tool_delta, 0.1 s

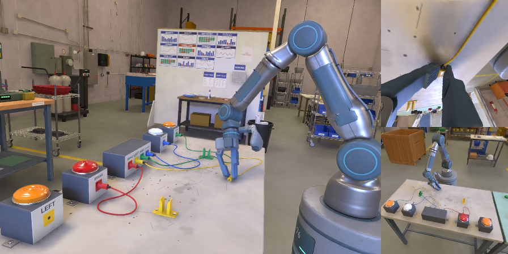R 183 367 878, 4 84 -54, 87 -30 -39, 12. Base. Camera 384, 2 22 98, 100 -7 0

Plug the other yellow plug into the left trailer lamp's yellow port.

R483502487501497498488 B500500500
